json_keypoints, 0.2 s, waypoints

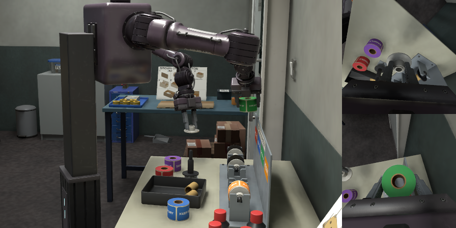R 545 -90 282, 39 41 -82, 78 -62 6, 68. L 396 106 163, 1 -34 -94, 100 -1 1, 27. Base. Camera -476 -1596 614, 41 89 -20, 91 -41 0
{"right": {"points": [497.8, -139.4, 381.0, 510.4, -63.1, 279.3, 579.0, -117.3, 284.9]}, "left": {"points": [395.0, 147.2, 275.4, 419.0, 105.9, 162.8, 372.2, 106.3, 162.4]}, "base": [0.0, 0.0, 0.000]}

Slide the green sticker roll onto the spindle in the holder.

{"right": {"points": [493.2, -139.9, 382.8, 509.4, -66.8, 281.3, 570.9, -113.9, 286.9]}, "left": {"points": [392.4, 146.7, 277.2, 402.9, 105.1, 164.7, 382.9, 105.2, 164.5]}, "base": [-82.1, 0.4, -0.132]}
